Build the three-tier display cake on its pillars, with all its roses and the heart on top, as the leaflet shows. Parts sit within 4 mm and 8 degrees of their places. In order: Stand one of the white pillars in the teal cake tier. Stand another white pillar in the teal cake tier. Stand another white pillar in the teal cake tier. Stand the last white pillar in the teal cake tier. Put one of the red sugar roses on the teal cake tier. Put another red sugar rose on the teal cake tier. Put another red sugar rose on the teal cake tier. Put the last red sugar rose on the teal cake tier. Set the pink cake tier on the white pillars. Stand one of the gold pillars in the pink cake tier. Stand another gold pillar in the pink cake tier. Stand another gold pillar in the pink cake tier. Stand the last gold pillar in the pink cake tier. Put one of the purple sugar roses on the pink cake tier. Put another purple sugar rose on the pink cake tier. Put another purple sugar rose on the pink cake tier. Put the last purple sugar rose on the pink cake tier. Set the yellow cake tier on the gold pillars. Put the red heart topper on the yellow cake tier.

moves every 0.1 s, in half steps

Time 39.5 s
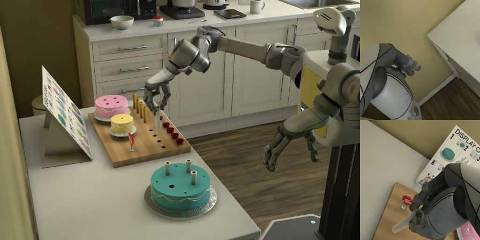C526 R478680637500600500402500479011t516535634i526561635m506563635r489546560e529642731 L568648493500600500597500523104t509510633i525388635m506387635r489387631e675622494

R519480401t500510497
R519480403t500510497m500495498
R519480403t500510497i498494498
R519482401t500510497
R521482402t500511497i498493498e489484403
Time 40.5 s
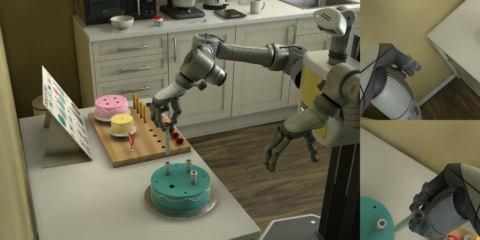C526 R487672584500600500402500479010t516535634i526561636m507563635r489546560e523635679 L568648492500600500597500523104t509510633i525388635m506387635r489387631e675622494

R519496401t500514496
R519504405t500514496
R515522423t500514495
R511532443t500514496
R507532469t500514496
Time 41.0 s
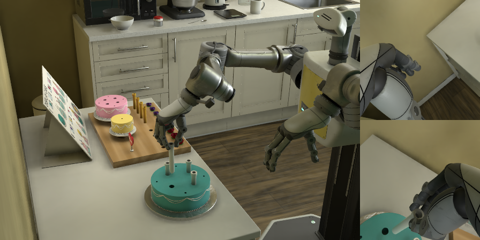C526 R491676561500600500402500479010t516536634i526561636m507563635r489546560e529636656 L568649492500600500597500523104t509510633i525388635m506387635r489387631e675622494

R505526488t500514496
R502514500t499512497i498493498m500495498
Rt499509497i498494498m500496498
Rt499510497
Rt499510497i499494498
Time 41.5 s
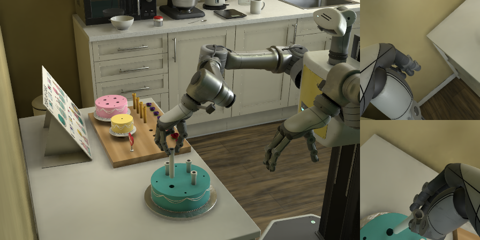C526 R492680559500600500402500479011t516535634i526561636m507563635r489546560e529639654 L568648493500600500597500523104t509510633i525388635m506387635r489387631e675622494

R502500504t499510497m500496499
R500512504496500500500t499510497
R497524506492500499500t499510497
R497530506t499510497
R500530504t499510497e498516502
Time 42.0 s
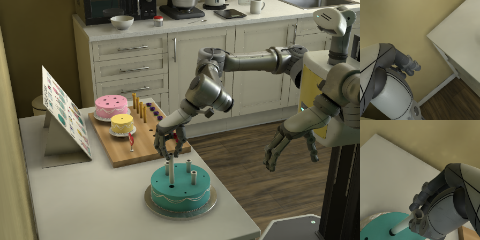C526 R491684559500600496402499479011t516535634i526561636m507563636r489546560e528643656 L568648493500600500597500523104t509510633i525388635m506387635r489387631e675622494

R502528502t499510497e500510498
R502524502t499510497e500512498
R502532502t499510497
R502542504t499510497
R502550504498500500500t499510497
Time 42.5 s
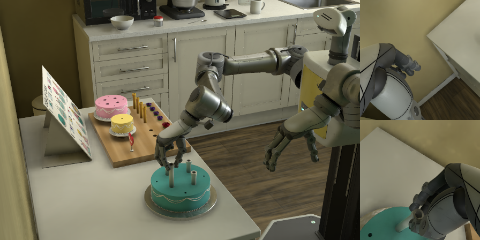C526 R491695559500600496402499479011t516535634i526561636m507563636r489546560e527647657 L568648492500600500597500523104t509510633i525388635m506387635r489387631e675622494

R502550502t499510497
R502540502t499510497
R502526502t499510497
R504512502t499510497
Rt499510497
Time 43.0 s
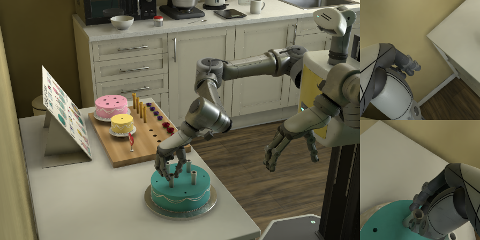C526 R491704559500600496402499479011t516535634i526561636m507563636r489546560e527653657 L568648492500600500597500523104t509510633i525388635m506387635r489387631e675622494

R502498502t499510497
Rt499510497
Rt499507498i499496498m500497498
Rt500502499i500499499m500499499
R502500502t500499500i500501500m500501500
hold
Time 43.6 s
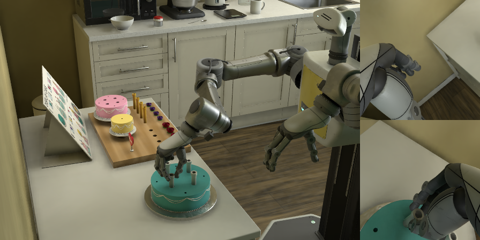C526 R491704559500600496402499479013t516534634i527562636m507564635r489546560e527654657 L568648492500600500597500523104t509510633i525388635m506387635r489387631e675622494

Ri500501500m500501500
Rt500499500i500501500m500501500
Rt500497500i500503500m500503500
Rt499493500i499508500m500508500r500499503
R502494504t499491500i499512500m500510500r500499506
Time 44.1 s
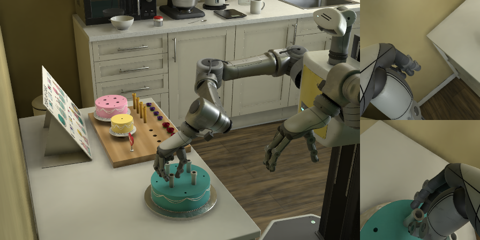C526 R491704559500600496402499479024t515529634i526568636m507570635r489546562e527654657 L568648492500600500597500523104t509510633i525388635m506387635r489387631e675622494

R502480504t498490500i499513500m500511500r500499506
R502466504t499492500i500510500m500508500r500499506
R500458520500498500500t499496500r500499505
R500456540502496500500t500499500r500499504e488474537
R495470572502496500500t500501500e480480566
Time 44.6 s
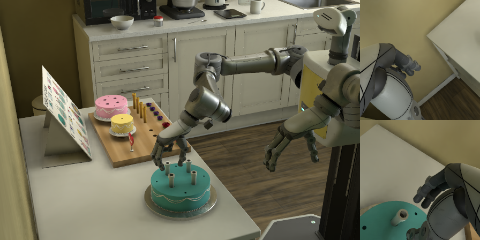C526 R491695565500600496403499477044t514520634i526581636m507580635r489544571e525649662 L568648492500600500597500523104t509510633i525388635m506387635r489387631e675621494

R495486596502496498500e478490588 Le494502497
R494500608500496498500e478504602
R494508608e484508601 Le492508497
R494510606502498500500e492504602
R496516606502496498500 Le492508497
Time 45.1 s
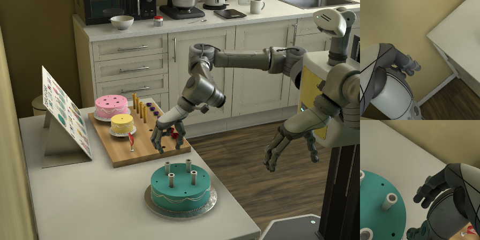C526 R489697593500600497404499474043t514521634i526581636m507580635r489544571e521649689 L568649493500600500597500523104t509510633i525388635m506387635r489387631e675623494

R494512606502496498500
R494514608502496498500
R496518608502496498500
R494516606502496500500
R494516604502496500500
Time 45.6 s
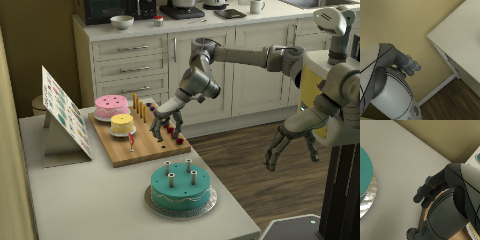C526 R487701622500600498405499470043t514521634i526581636m507580635r489544571e524651717 L568648493500600500597500523104t509510633i525388635m506387635r489387631e675622494

R496516606502496498500e531502591
R496516606502496498500e537496592 Le494500497
R494516606500496500500e544494591
R494518606500496500500
R494512604
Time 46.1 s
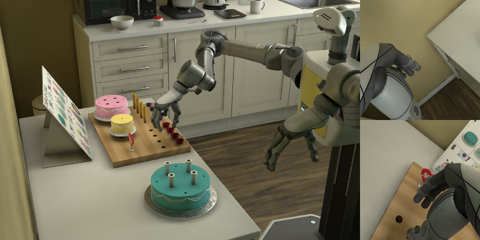C526 R485706650500600498406499466043t514521634i526581636m507580635r489544571e535651743 L568648493499600500597500523104t509510633i525388635m506387635r489387631e675622494

R496516606502498498500
R496518604
R494520604502498500500
R494520602500496500500e559482558
R495520590500496500500
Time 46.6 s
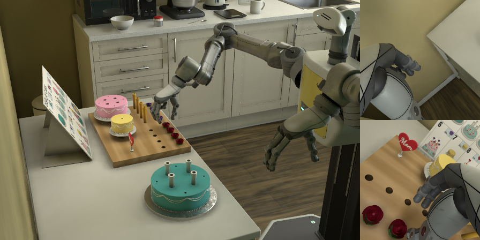C526 R483711678500600499407500464043t514521634i526581636m507580635r489544571e551648763 L568648493500600500597500523104t509510633i525388635m506387635r489387631e675622494

R497520574
R497520550502498500500
R499516528
R501508512
hold
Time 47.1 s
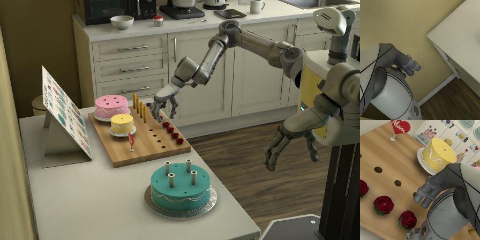C526 R483715687500600500407500462043t514521634i526581636m507580635r489544571e558647768 L568648493500600500597500523104t509510633i525388635m506387635r489387631e675622494

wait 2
R502500500500498500500
R502502500t500502500i500497500m500498500
R502514498t501505500i500494500m500495500
R504528498500500502500i500493500m500495500
R504532500t501504500i500493500m500495500
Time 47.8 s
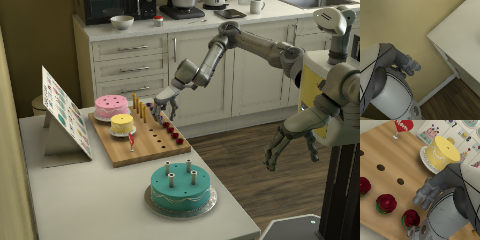C526 R483719687500600500408500462034t514525634i526575636m507576635r489544571e558649768 L568648493500600500597500523104t509510633i525388635m506387635r489387631e675622494

R502528500t501504500i500493500m500495500
R502514500t501504500i500493500m500495500
R502504502t500499500i499498499m500494500
Rt500504499i499497499m500499499
Rt501510498i499495498m499497498r500500498
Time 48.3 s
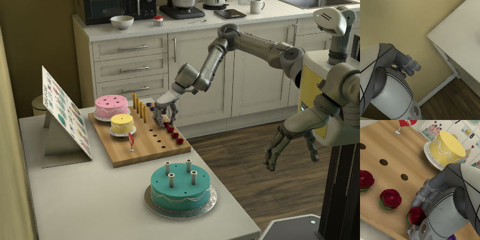C526 R483722687499600500408500462029t514525634i526570636m507571636r489544571e557651768 L568648493500600500597500523104t509510633i525388635m506387635r489387631e675622494

Rt501515497i499493498m499496498r500500497
Rt501513497i499493498r500500497
Rt501513497i499492498m500494498r500500497
R500496500t500512497r500500497
R500484500t500511497r500500497
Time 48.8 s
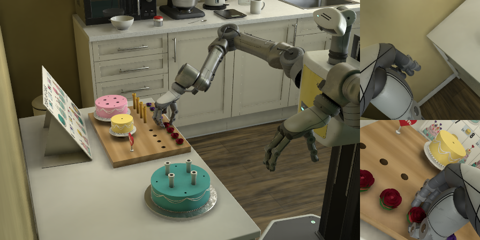C526 R483722687500600500408500462024t515529634i526568635m506570635r489544567e557651768 L568648493500600500597500523104t509510633i525388635m506387635r489387631e675622494

R502470500t500511497r500501497
R502460500t500511497r500501497
R502456496t500510497r500501497
R506448478t499510498
R508442455t499510498r500501498
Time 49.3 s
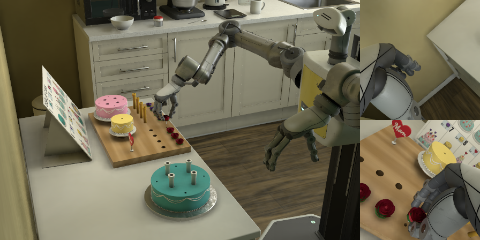C526 R484712685499600500408500462022t515530633i526567635m507569635r489545562e557647768 L568648493500600500597500523104t509510633i525388635m506387635r489387631e675622494

R509448429t499510498e457488462
R513460409t499511497i499493498m500494498r500501499e446496453
R514472399t499511497e437506440
R514480397t499511497e436512434
R514486395t499511498i499494499e437510426
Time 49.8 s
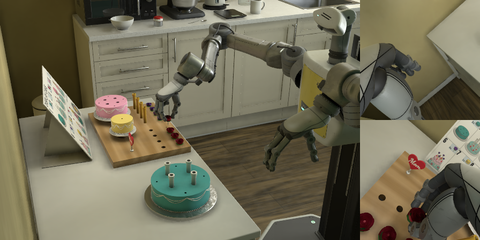C526 R486702660500600500408500462021t515530634i526566635m507569635r489546560e543646754 L568648493500600500597500523104t509510633i525388635m506387635r489387631e675621494

R514488397t499511498
R514490395t499511497
R516492395t499512497
R516494397t499512497
R516494397t498511497e459506404
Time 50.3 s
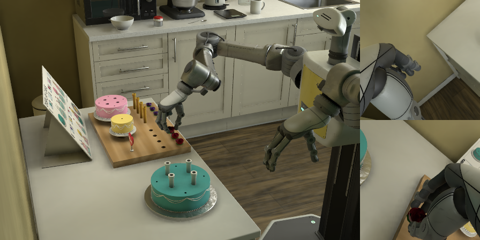C526 R490700631500600501408500462021t515530634i526566636m507569635r489546560e528649730 L568648492500600500597500523104t509510633i525388635m506387635r489387631e675622494

R514494397t498511497e465500404
R514494397t498511497e471500403
R514496397t498511497m500495499
R514498399t498511497
R515502411t498511497
